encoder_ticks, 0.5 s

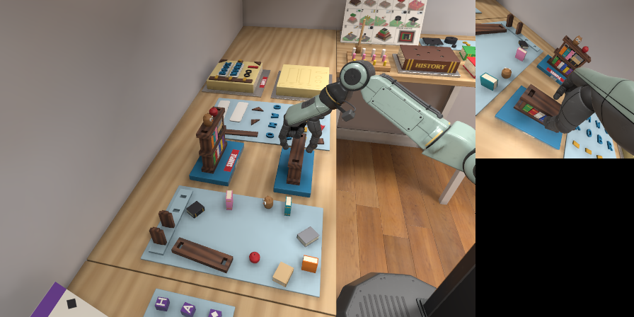R joints 40 0 110 19 -78 -30, 488 -241 108, 0 0 -100, 99 -16 0, 31, tips 20 21 149, 19 91 150, 8 52 89, -13 48 79. Torso joints 799. Camera 582 487 690, 9 -75 -66, -100 -9 -3
2507,2048,3299,2260,1162,1708,31,20,21,149,19,91,150,8,52,89,-13,48,79,799

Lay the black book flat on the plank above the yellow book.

2498,2060,3327,2255,1126,1715,31,19,21,149,19,91,150,8,52,89,-13,49,79,799
